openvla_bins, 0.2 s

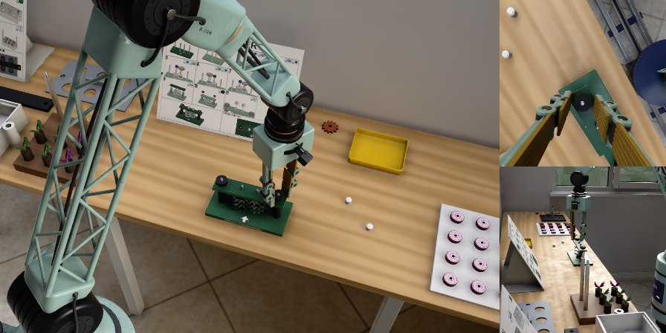R 73 66 1432, -1 63 77, -84 42 -36, 43. Base. Camera 1265, 1 -64 -77

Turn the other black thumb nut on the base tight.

128 128 128 128 89 81 62 128 128 128
